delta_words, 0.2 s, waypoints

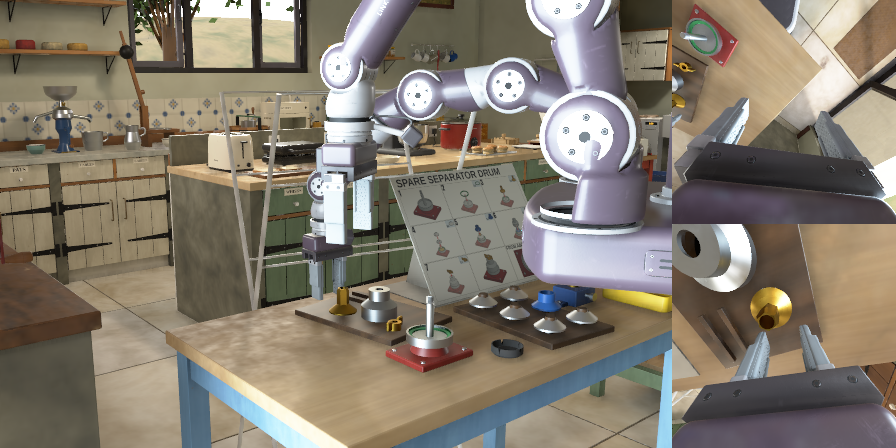R -20 425 1417, 0 100 -1, -80 0 -60, 44. L 19 204 992, 0 100 0, -38 0 -93, 94. Base. Camera 1315, 0 20 98, 100 1 0

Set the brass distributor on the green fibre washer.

R up 20 cw 1 close 1 L near 1 tipaway 0 B500500500
